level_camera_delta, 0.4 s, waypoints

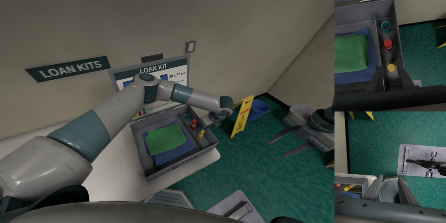R 468 453 194, 0 100 0, 34 0 -94, 50. L 220 599 377, -8 98 18, 91 0 42, 43. Base. Head 7 49. Camera 720, 0 75 66, 100 0 0

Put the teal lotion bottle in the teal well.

R500500500 L495466493500500500507 B500500500 E500500
